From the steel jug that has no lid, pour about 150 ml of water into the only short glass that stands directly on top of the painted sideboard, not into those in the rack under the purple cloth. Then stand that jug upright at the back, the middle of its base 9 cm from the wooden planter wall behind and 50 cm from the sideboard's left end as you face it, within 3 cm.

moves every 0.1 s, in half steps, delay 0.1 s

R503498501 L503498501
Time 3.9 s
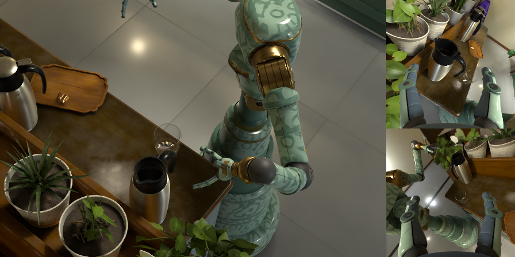C557 R492818557525539411410542493083t500451596i500549597e522842623 L536835440417548529517472594083t500550596i500451597e606861452

Lt500502499i500498499
Lt500509496i500491496
Lt500517489i500483489
Lt500520485i500480485
Lt500515486i500484486
hold
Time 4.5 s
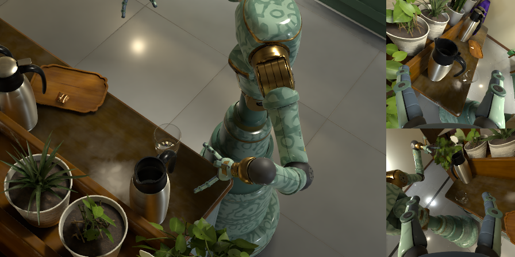C557 R492818557525539411410542493083t500451596i500549597e522842623 L536835440417548529517472594083t500568585i500434587e606861452

Lt500503496
hold
hold
L501500504t500504497i500499500
L494502506499502503500t500494505i500510508
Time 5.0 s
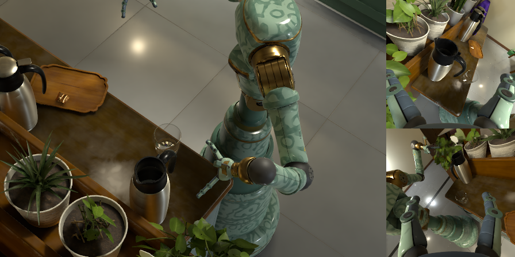C557 R492818557525539411410542493083t500451596i500549597e522842623 L536835440417548529517472594083t500570582i500427580e606862452

L484506510497504503500t500495504i500508508
L474512511493506509500t500497502i500502501
L470518512488510515500t500494504i500505502
R503500503 L472524512484514516500t500499501
